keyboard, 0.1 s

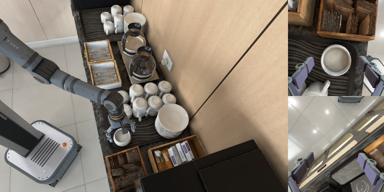R -235 682 -114, 0 100 0, 45 0 89, 106. L -24 865 276, 17 93 -33, -89 0 -45, 106. Camera 943, 8 86 50, 100 -10 0

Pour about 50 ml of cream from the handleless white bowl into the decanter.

L> f10
